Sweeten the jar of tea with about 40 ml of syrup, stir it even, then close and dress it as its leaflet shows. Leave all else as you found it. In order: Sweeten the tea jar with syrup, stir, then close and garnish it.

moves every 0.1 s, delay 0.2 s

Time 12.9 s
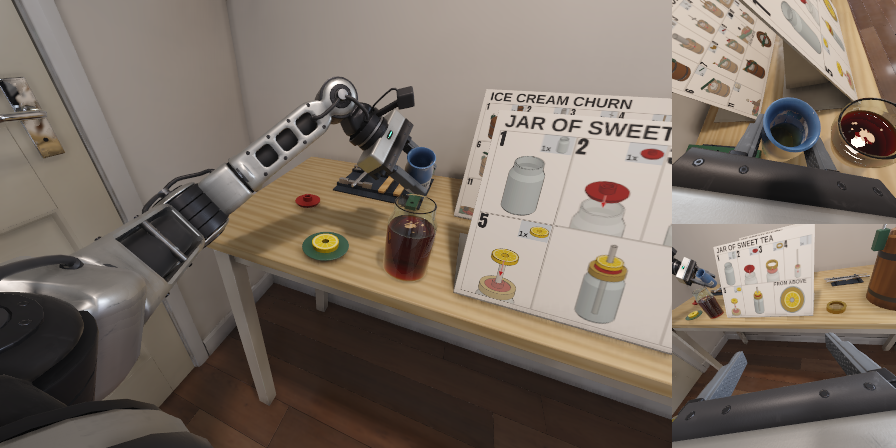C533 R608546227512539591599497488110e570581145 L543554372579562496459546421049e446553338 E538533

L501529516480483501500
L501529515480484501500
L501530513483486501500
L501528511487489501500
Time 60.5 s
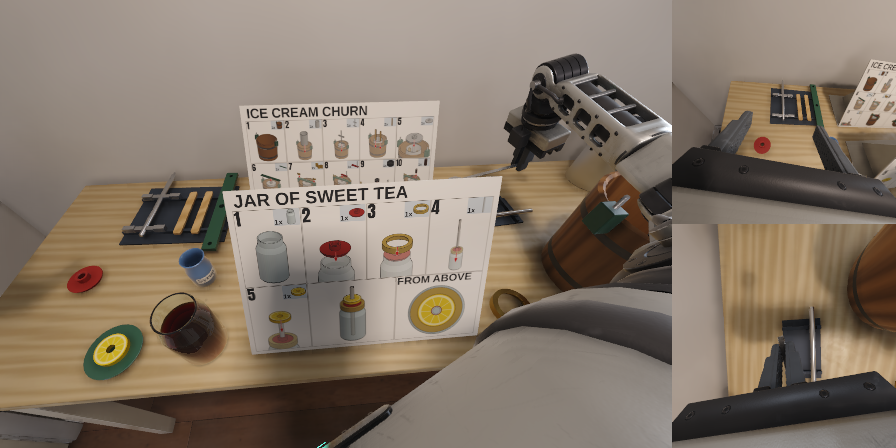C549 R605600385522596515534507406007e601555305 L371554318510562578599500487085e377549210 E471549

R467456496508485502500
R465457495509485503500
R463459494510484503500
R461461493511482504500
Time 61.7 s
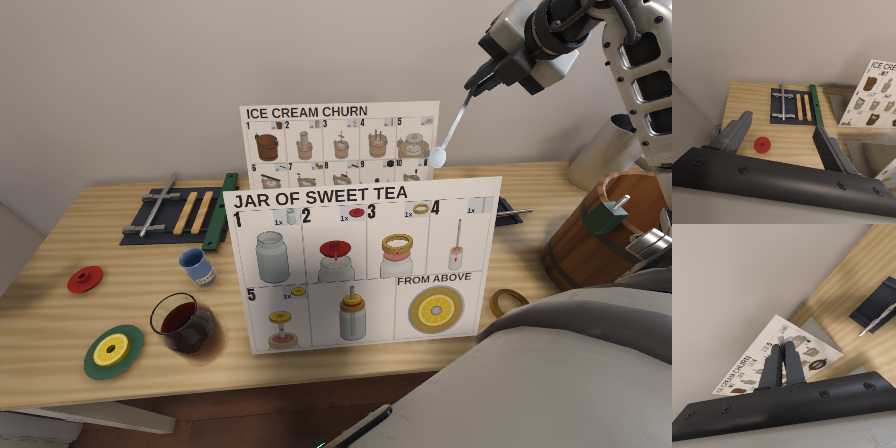C549 R555551373476573564580552472007e604559299 L371554318510562578599500487085e377549210 E471549

R448481477520477508500
R448484475520477509500
R449486473520477509500
R449489471520479509500
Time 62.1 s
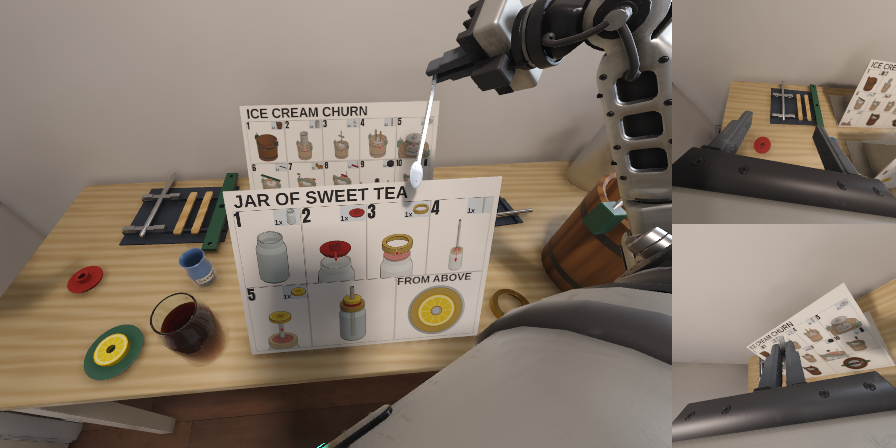C549 R533542364446549568576563515007e599569297 L371554318510562578599500487085e377549210 E471549

R450491470519480509500
R451493469519480508500
R452495468519481508500
R452498467519483508500
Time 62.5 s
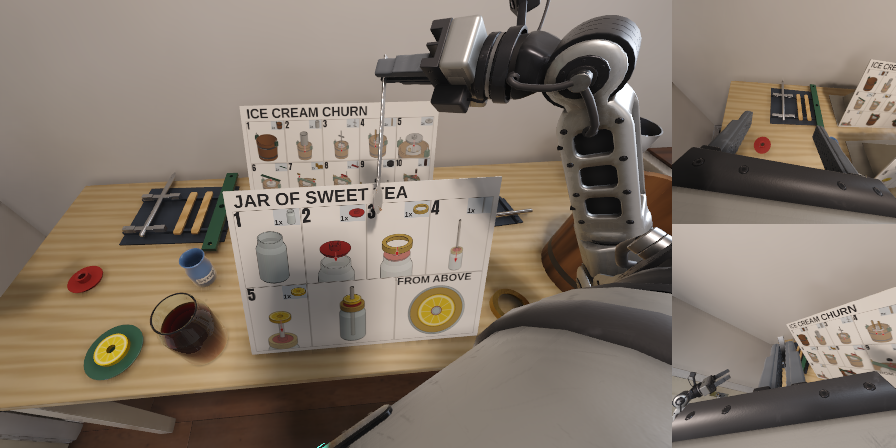C549 R512538352422522558557561555007e591581293 L371554318510562578599500487085e377549210 E471549

R453499467518484507500
R453501467517485506500
R454502466516486506500
R455503465516488505500
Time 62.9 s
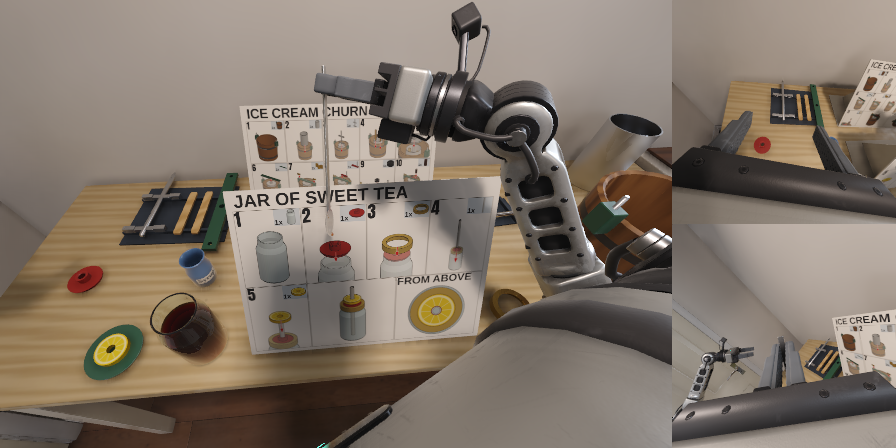C549 R491537338408499540535547581007e582590288 L371554318510562578599500487085e377549210 E471549

R456504465515490504500
R456505465514491503500
R456506465513492503500
R456506466512494502500
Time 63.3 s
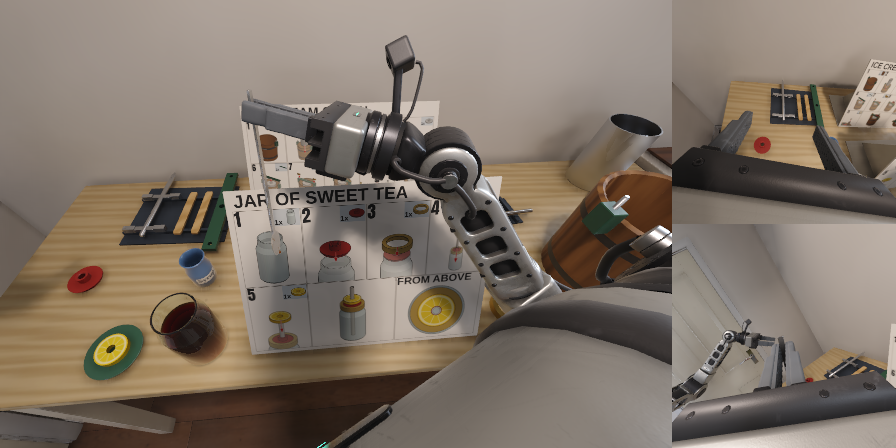C549 R472537323404484522517528594007e572596286 L371554318510562578599500487085e377549210 E471549

R456506466511496501500
R456506466510497501500
R457506467509498500500
R461508470508500500500
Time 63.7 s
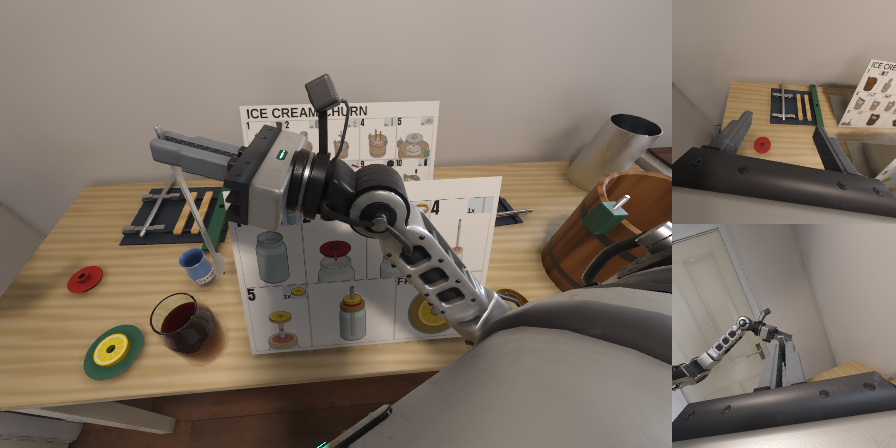C549 R454539308403477512509512599007e558600283 L371554318510562578599500487085e377549210 E471549

R466511475506501499500
R477514482504501499500
R487514490
R494509496
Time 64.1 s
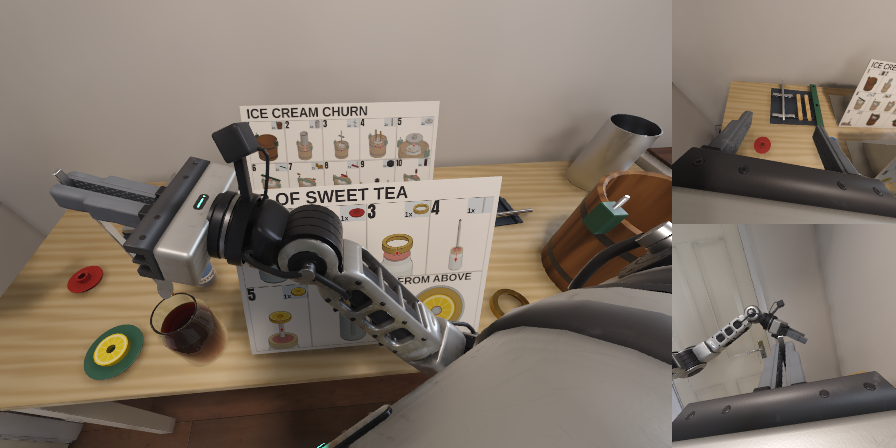C549 R438542296403476509509501600007e544603275 L371554318510562578599500487085e377549210 E471549

R498504499500500500500
hold
hold
hold
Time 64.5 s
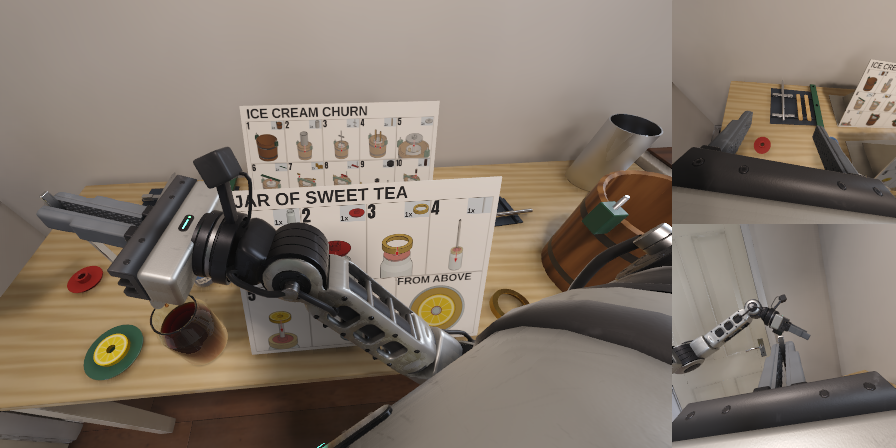C549 R436545295403476509510500600007e543604272 L371554318510562578599500487085e377549210 E471549

R500500500
hold
hold
hold
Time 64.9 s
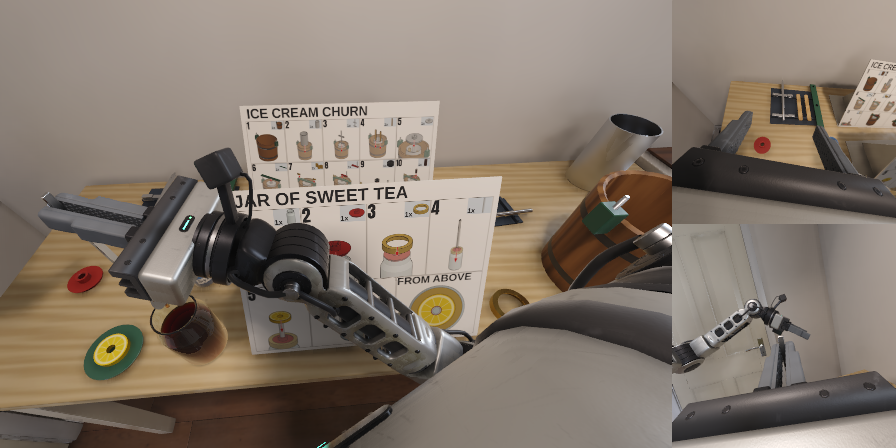C549 R436545295403476509510500600007e543604272 L371554318510562578599500487085e377549210 E471549

hold
hold
hold
R500509500
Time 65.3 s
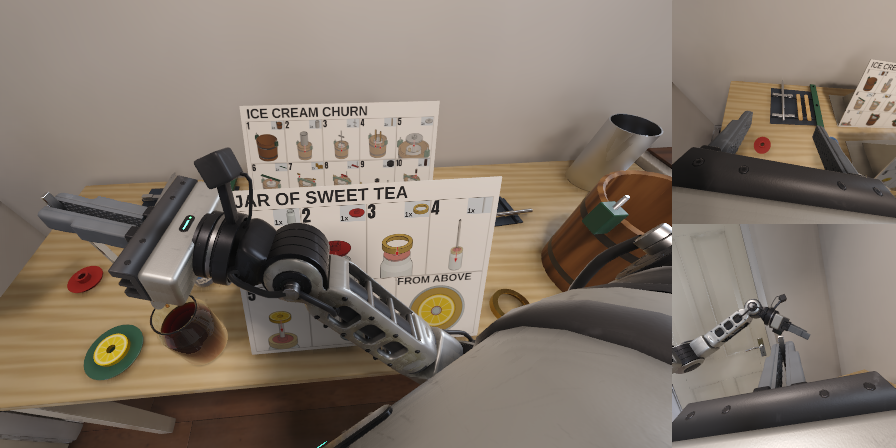C549 R436545295403476509510500600007e543604272 L371554318510562578599500487085e377549210 E471549

R500520500500501500500
R500530500500502500500e517502487
R500536500500503500500e519501487
R500542501500504500500e522499495
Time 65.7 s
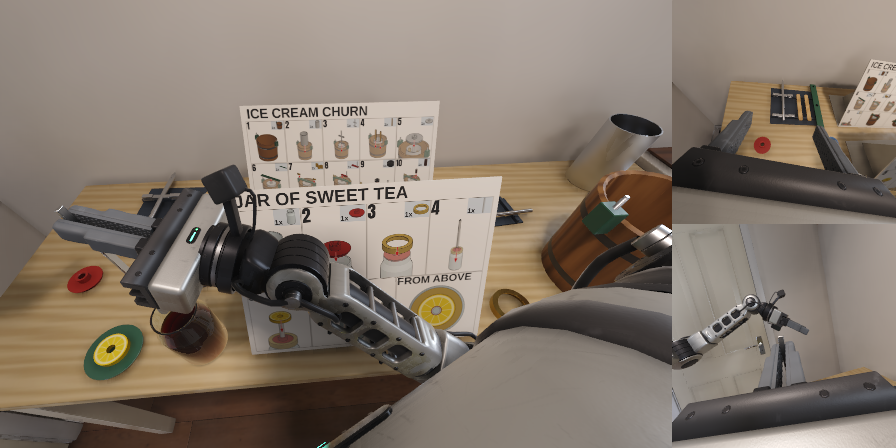C549 R436551295404476510511500599007e546604272 L371554318510562578599500487085e377549210 E471549

R500544501500504500500
R500543500500504500500
R500541500500503500500
R500536500500503499500
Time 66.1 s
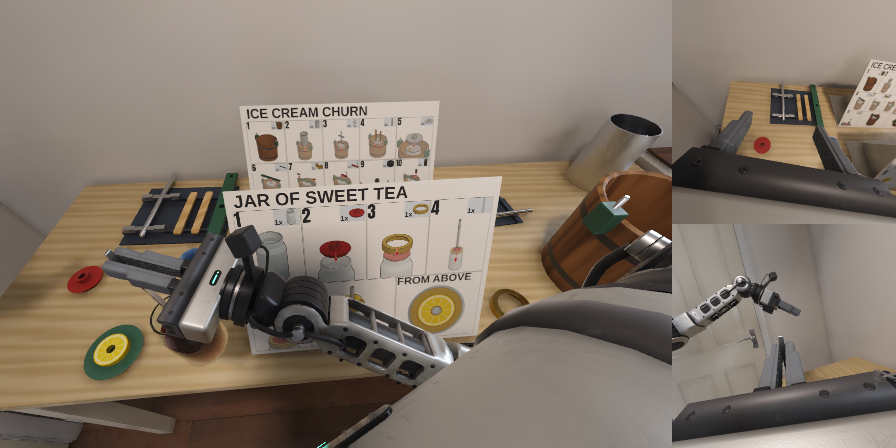C549 R436568295404475516516500599007e555604269 L371554318510562578599500487085e377549210 E471549

R500528500
R496515498502501500500
R492505496503501500500
R495500491501500500500
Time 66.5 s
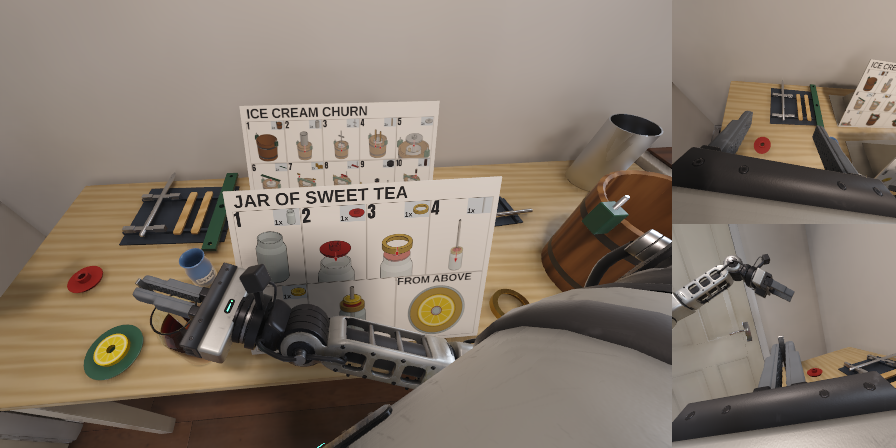C549 R436582295405476519520500598007e559603272 L371554318510562578599500487085e377549210 E471549

R503500486498500500500
R515499492499500500500
R522499502502500500500
R512500511506500501500
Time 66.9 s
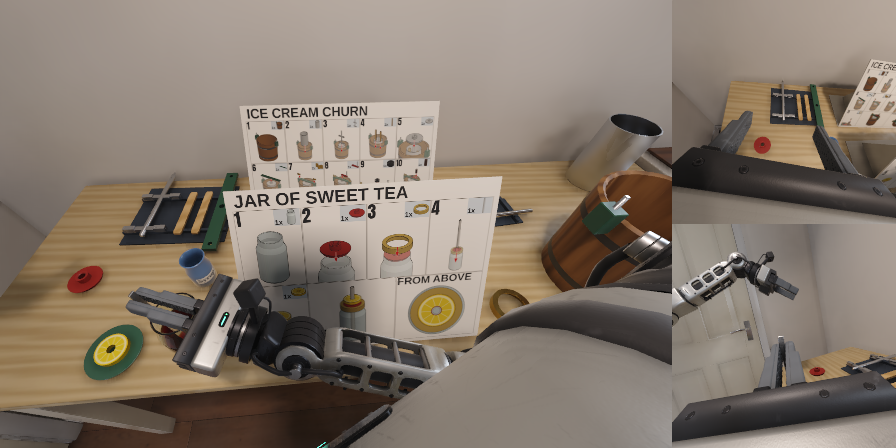C549 R436582290405476519520499598007e558603269 L371554318510562578599500487085e377549210 E471549

R495501513508500501500
R479500507
R474500497499500500500
R485500489494500499500
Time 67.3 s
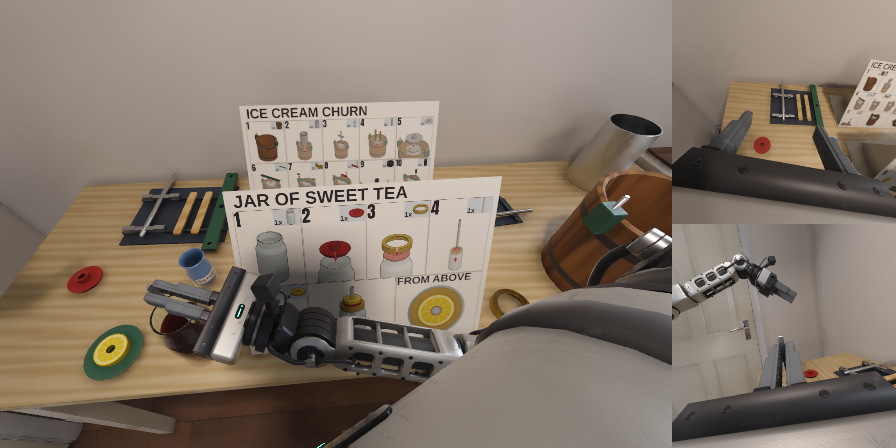C549 R438583295405473517520491598007e563601275 L371554318510562578599500487085e377549210 E471549

R502500486493500499500
R519499492
R526499501
R517500511504500501500
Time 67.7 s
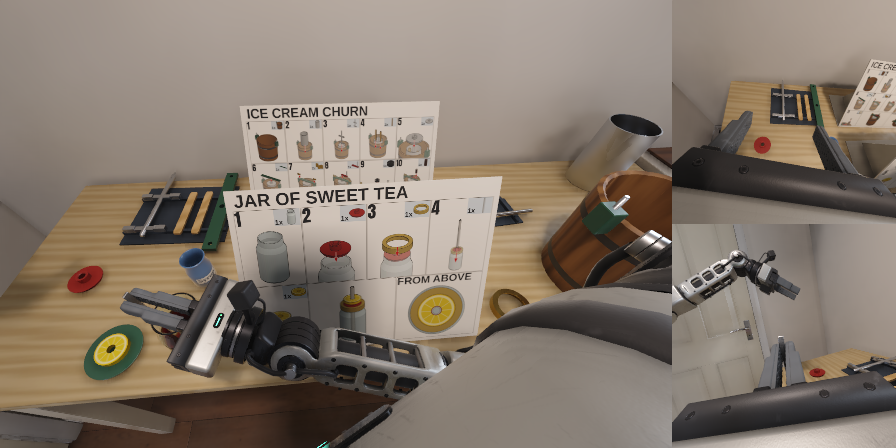C549 R434582290405476519520498598007e557603270 L371554318510562578599500487085e377549210 E471549

R501500514507500501500
R483500509
R474500500
R481500491497500500500
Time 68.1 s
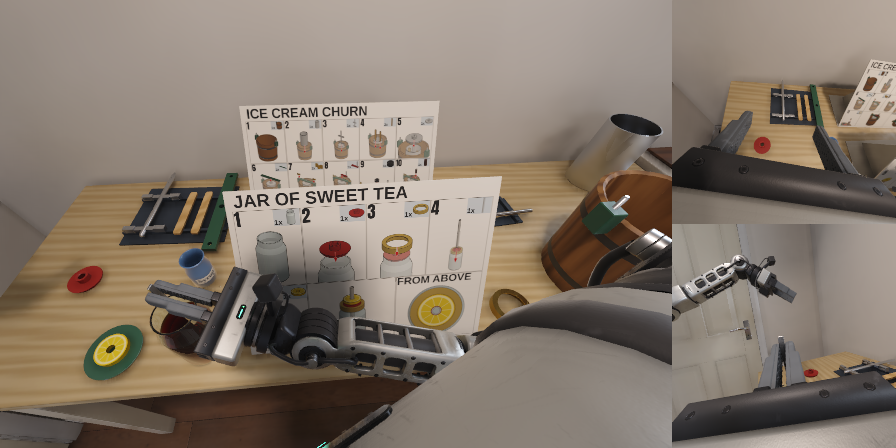C549 R439582294405474518520492598007e563601275 L371554318510562578599500487085e377549210 E471549

R497500486493500499500
R515500490494500499500
R525499498
R520500508503500501500
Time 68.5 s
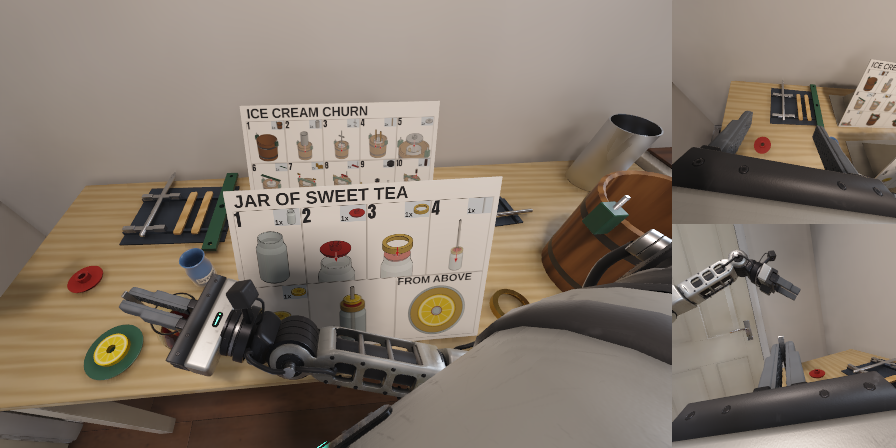C549 R434582291405475519520498598007e556603271 L371554318510562578599500487085e377549210 E471549

R507500514507500501500
R488501511506500501500
R476500503503500500500
R478499493498500500500
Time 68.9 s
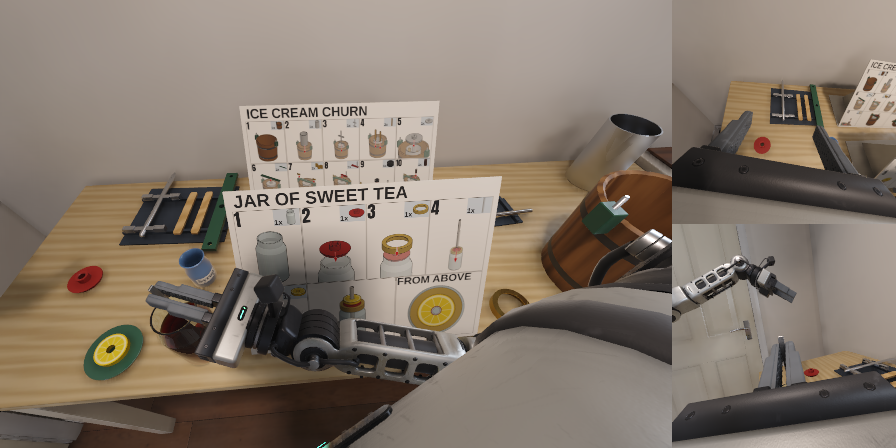C549 R440583294405474518520493598007e564601274 L371554318510562578599500487085e377549210 E471549

R490499487494500499500
R510500489493500499500
R524500495
R523501505502500500500
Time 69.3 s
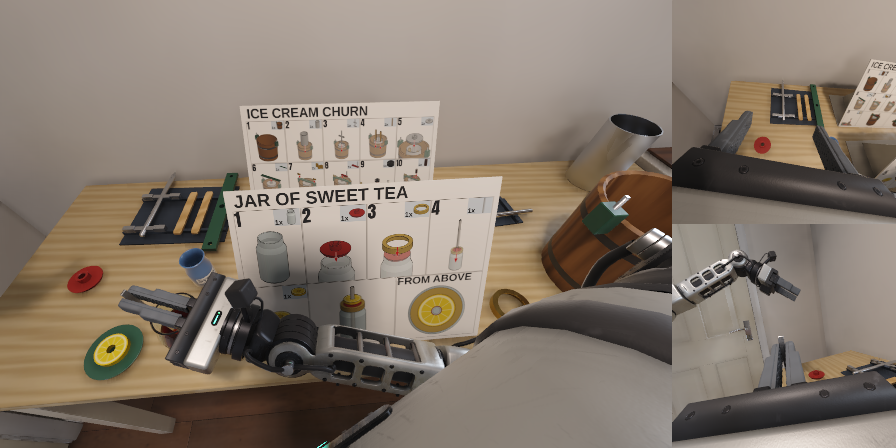C549 R433582291405475519520497598007e556603272 L371554318510562578599500487085e377549210 E471549

R512500513506500501500
R493500512507500501500
R478500506
R476499496499500500500
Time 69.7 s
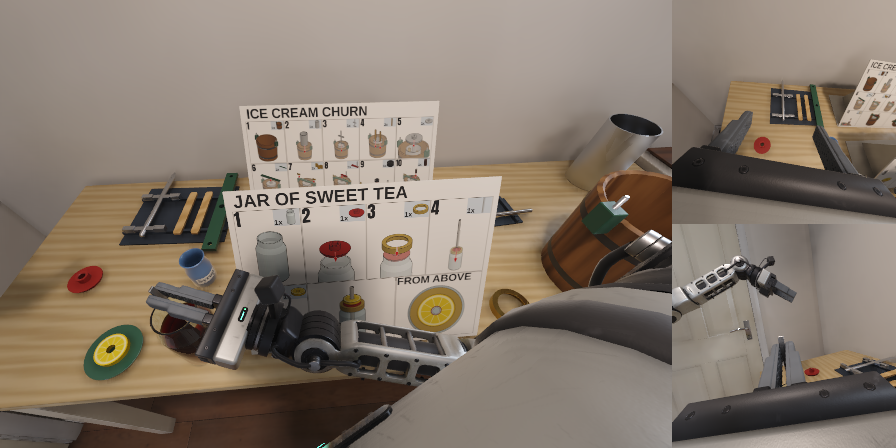C549 R440583294405474518520493598007e564601274 L371554318510562578599500487085e377549210 E471549

R485500488494500499500
R504500487493500499500
R519500491495500500500
R517500496498500500500
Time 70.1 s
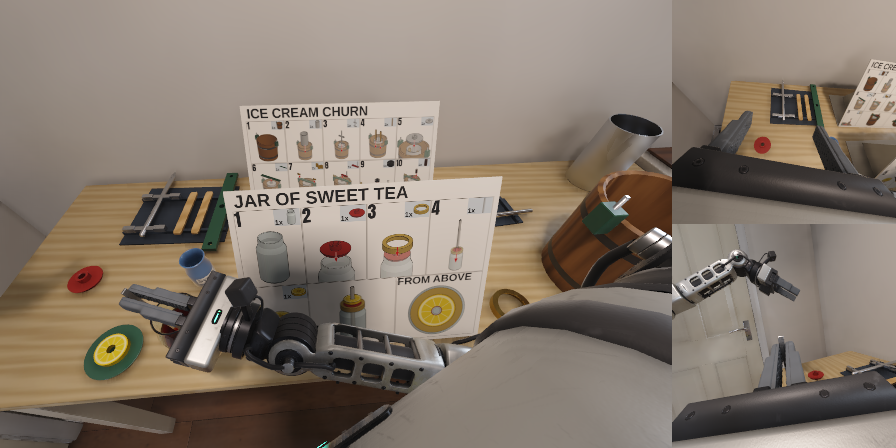C549 R433582291405475519520497598007e556603272 L371554318510562578599500487085e377549210 E471549

R507500499499500500500
hold
hold
hold
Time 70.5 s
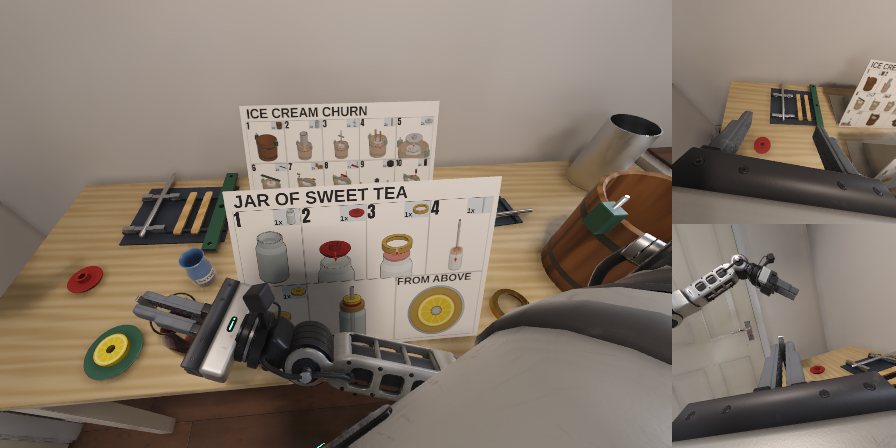C549 R438582290405476520520500598007e561603268 L371554318510562578599500487085e377549210 E471549

hold
hold
R507500507503500500500
R511500513506500501500
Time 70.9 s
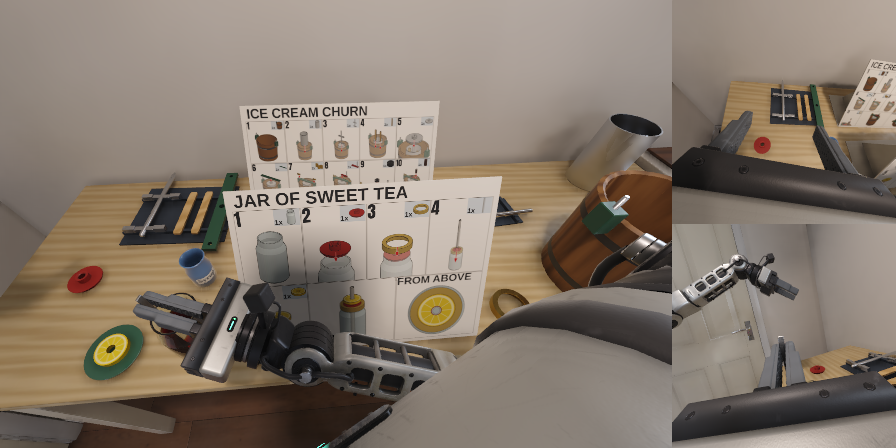C549 R438582290405476520520500598007e561603268 L371554318510562578599500487085e377549210 E471549

R499500514507500501500
R482500509506500501500
R475499498501500500500
R481500489495500499500
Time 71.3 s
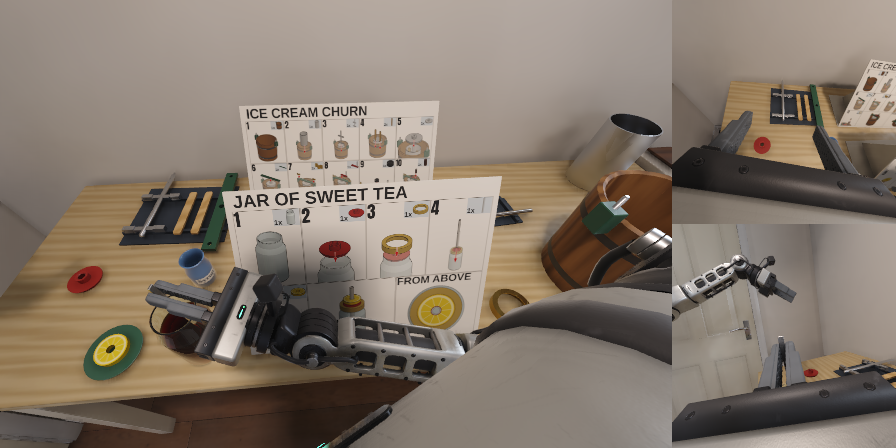C549 R438582294405473518520492598007e563601276 L371554318510562578599500487085e377549210 E471549

R499500487493500499500
R516500490494500499500
R524500500499500500500
R521500509504500501500
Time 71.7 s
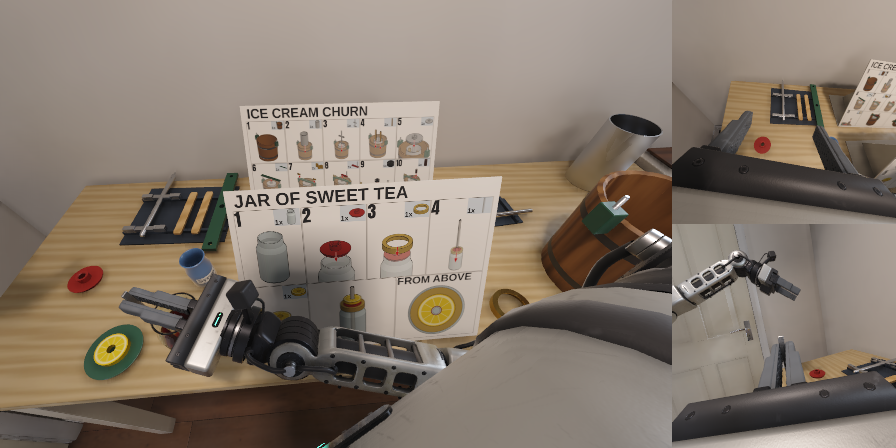C549 R434582291405475519520498598007e556603271 L371554318510562578599500487085e377549210 E471549

R504500513507500501500
R486500511506500501500
R476499502502500500500
R478499492497500499500
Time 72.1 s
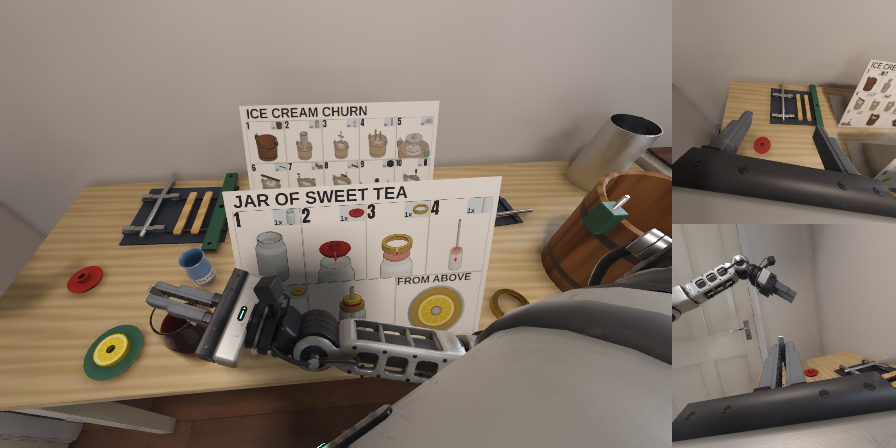C549 R439582294405474518520492598007e564601275 L371554318510562578599500487085e377549210 E471549

R494500487494500499500
R511501488493500499500
R523500497497500500500
R524500507502500501500
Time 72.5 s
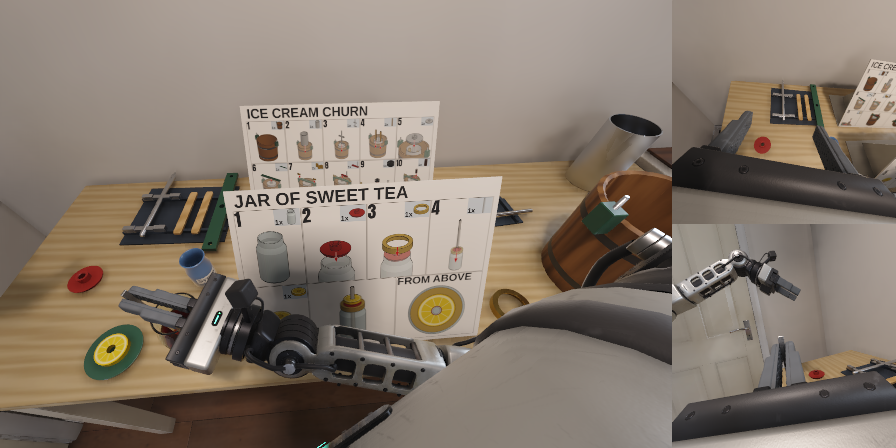C549 R434583291405475519520497598007e556603272 L371554318510562578599500487085e377549210 E471549

R509500513506500501500
R491500513507500501500
R478500504
R475500494499500500500
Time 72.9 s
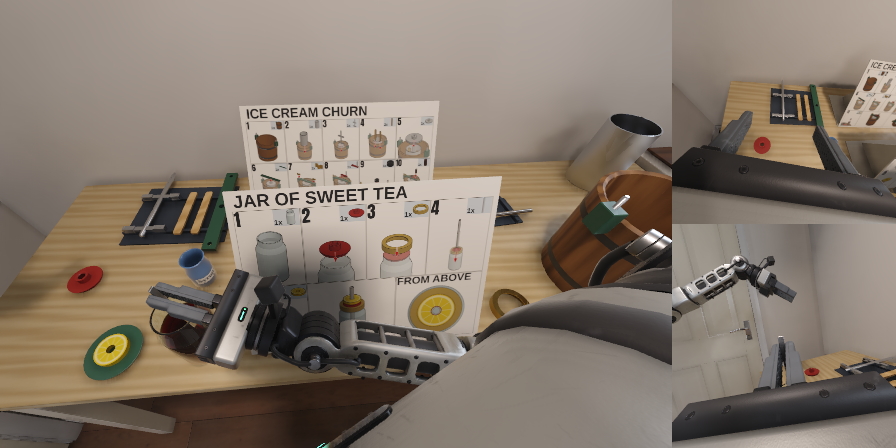C549 R439582294405474518520494598007e564601275 L371554318510562578599500487085e377549210 E471549

R488499488494500499500
R506500487492500499500
R521500494496500499500
R526500504501500500500
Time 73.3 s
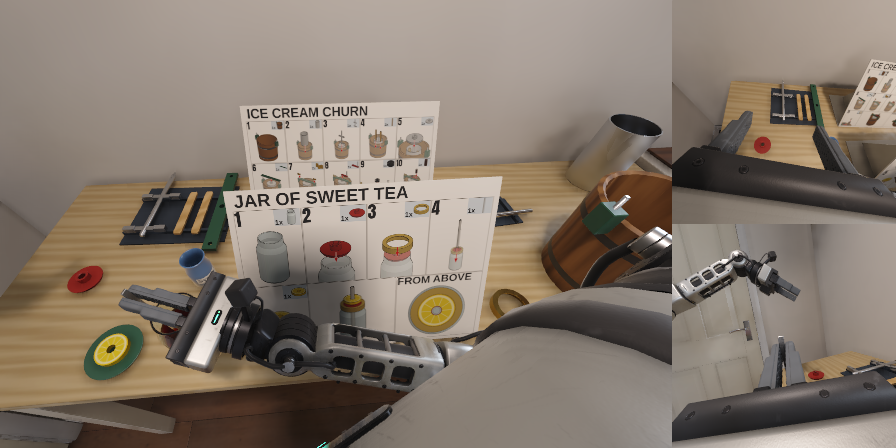C549 R433582291405475519520497598007e556603273 L371554318510562578599500487085e377549210 E471549

R514500512505500501500
R497500514507500501500
R481500507
R474500497500500500500
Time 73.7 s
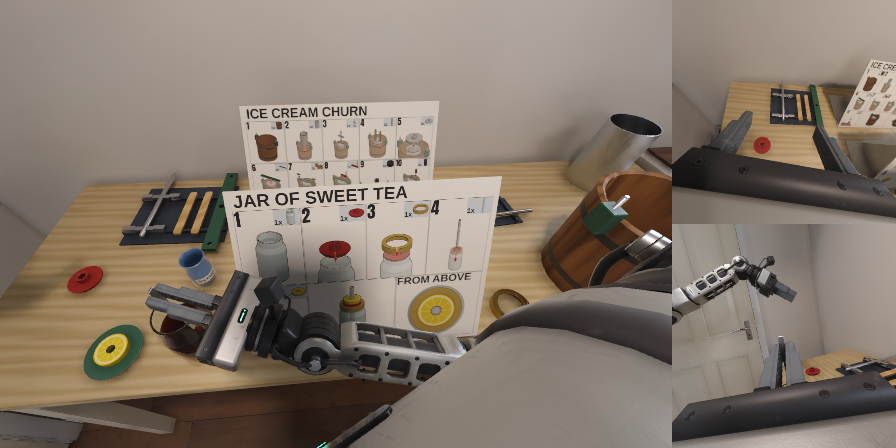C549 R440583293405474518520494598007e564601274 L371554318510562578599500487085e377549210 E471549

R483499489496500500500
R500500487493500499500
R518500492
R526499500499500500500
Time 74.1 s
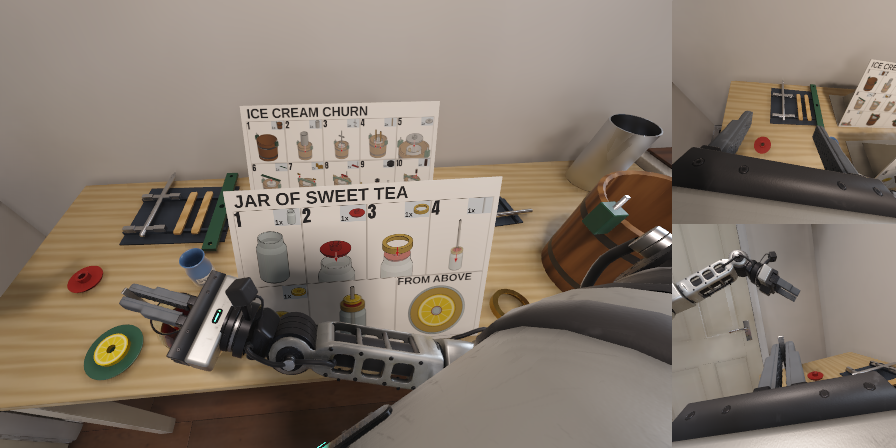C549 R433582292405474518520496598007e556603274 L371554318510562578599500487085e377549210 E471549

R518500510504500501500
R503500514507500501500
R485501510506500500500
R474500501502500500500
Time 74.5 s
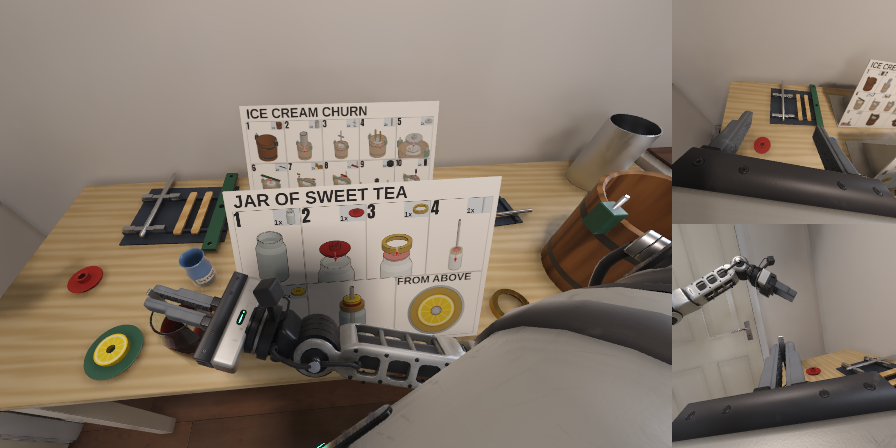C549 R440582293405474518520495598007e564601273 L371554318510562578599500487085e377549210 E471549

R480499491496500500500
R494499486493500499500
R513500489494500499500
R525500497
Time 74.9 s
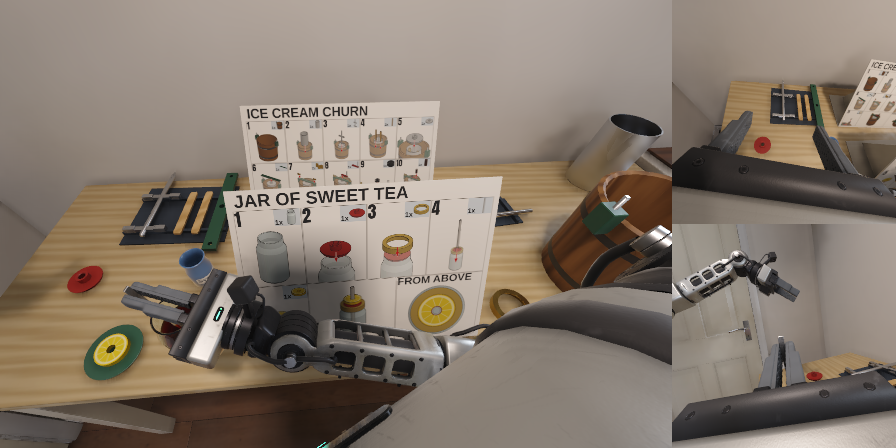C549 R433582292405474518520495598007e557603275 L371554318510562578599500487085e377549210 E471549

R521501508502500500500
R508500514506500501500
R491499512504500501500
R483499506499500500500
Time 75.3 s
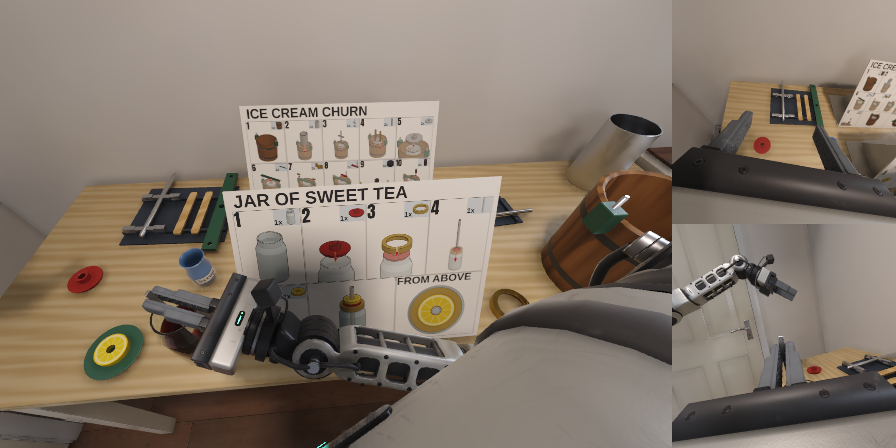C549 R440582292405475519520496598007e563602272 L371554318510562578599500487085e377549210 E471549

R488500501495500500500
R499500500495500500500
R503501500497500499500
hold
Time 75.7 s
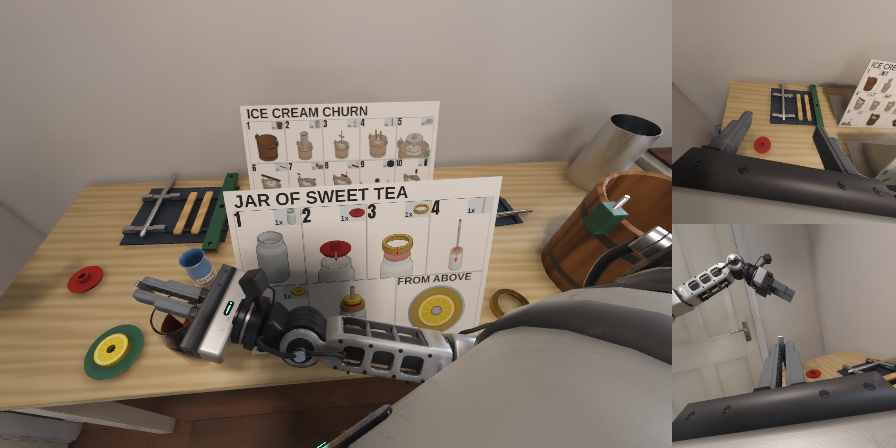C549 R436582295405475519520498598007e559602276 L371554318510562578599500487085e377549210 E471549

hold
hold
hold
hold
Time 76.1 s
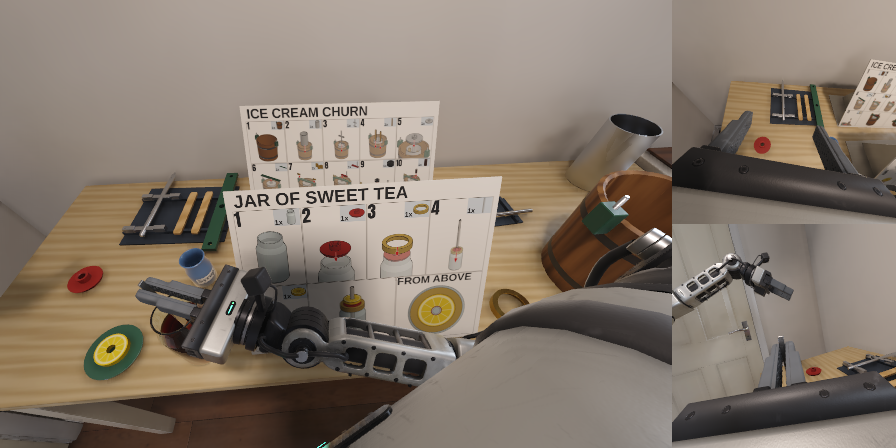C549 R436582295405476519520500598007e560602274 L371554318510562578599500487085e377549210 E471549

hold
hold
hold
hold
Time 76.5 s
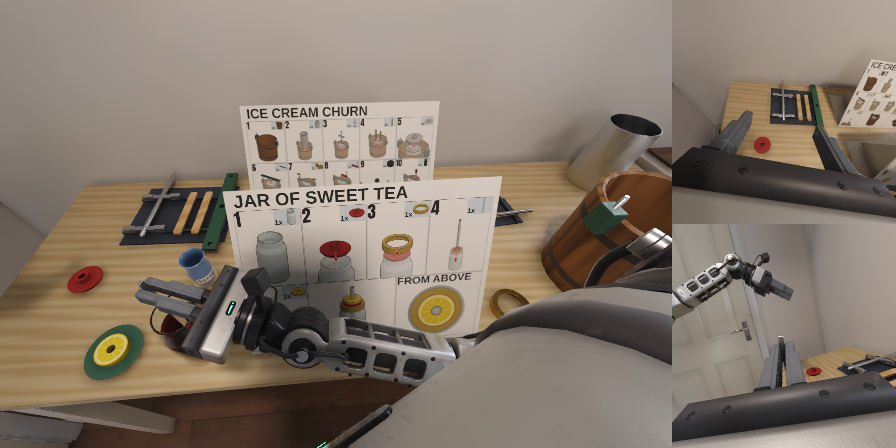C549 R436582295405476519520500598007e560602274 L371554318510562578599500487085e377549210 E471549

Re500499505
Re501498510
Re502497513
Re502496516
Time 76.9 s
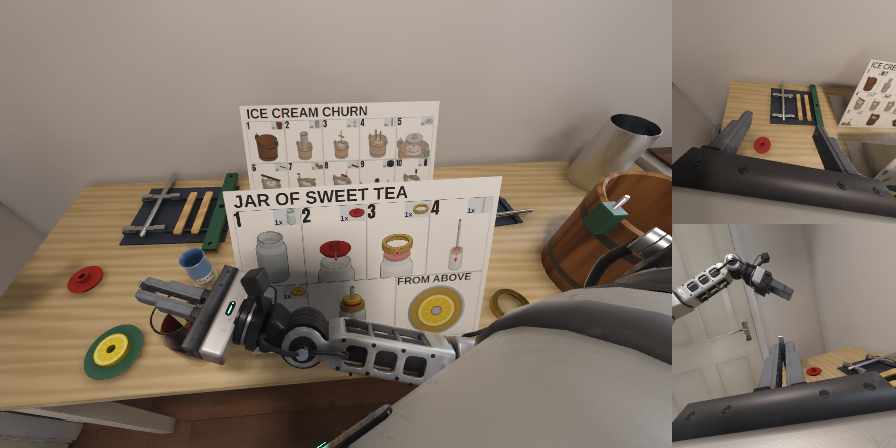C549 R436582295405476519520500598007e560602275 L371554318510562578599500487085e377549210 E471549

Re501495520
R500500500e501493524
R500498500e500491526
R500491501500499500500e500495515
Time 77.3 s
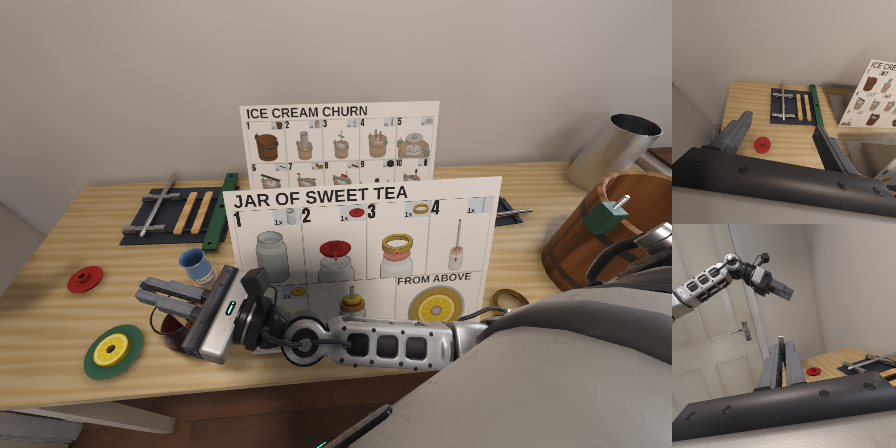C549 R436582295405476519520500598007e560600281 L371554318510562578599500487085e377549210 E471549

R500481501e499500502
R500470500499498501500e497497509
R500462499500497501500e495488530
R500459500500496500500e493479544
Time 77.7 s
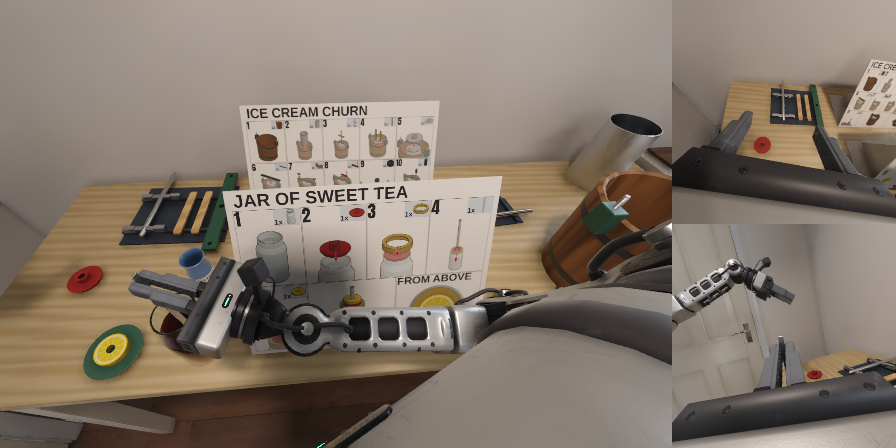C549 R436577295405476518519500598007e560598288 L371554318510562578599500487085e377549210 E471549

R500459500500496500500e491474546
R500459499500496500500e489472542
R500460499500497500500e488472537
R500465500500497500500e489475530
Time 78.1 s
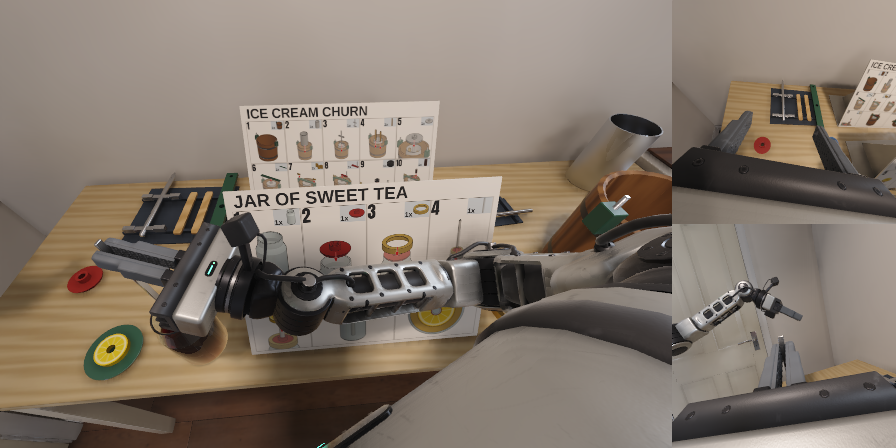C549 R436562295404475514514500599007e558591303 L371554318510562578599500487085e377549210 E471549

R500471500e491479522
R500482500500499500500e494487513
Re497495505
hold
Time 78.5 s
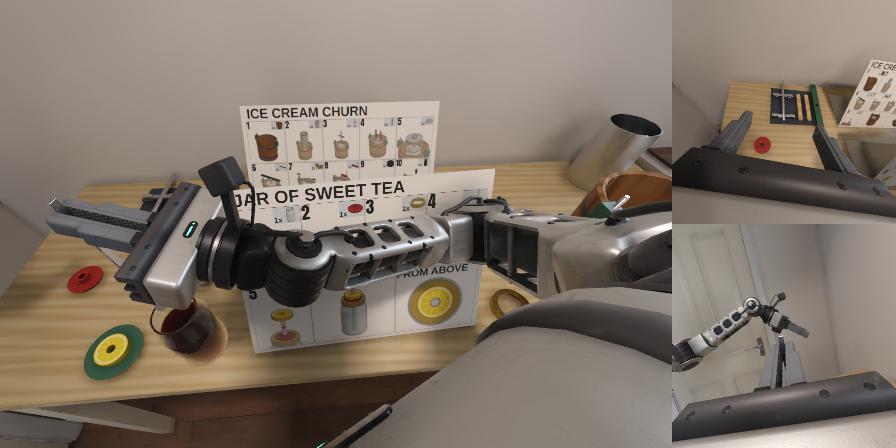C549 R436546295404475510510500599007e553580316 L371554318510562578599500487085e377549210 E471549

hold
hold
hold
hold
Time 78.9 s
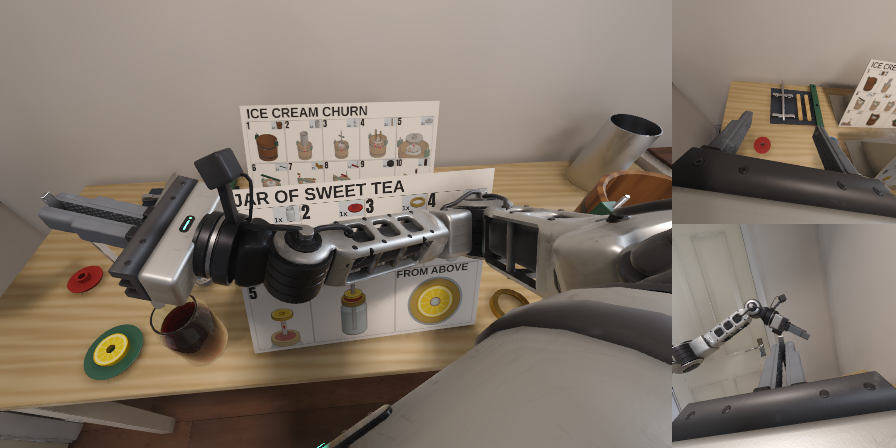C549 R436545295404476510510500599007e552579318 L371554318510562578599500487085e377549210 E471549

Re500508492
Re501517484
Re500521479
Re499520478
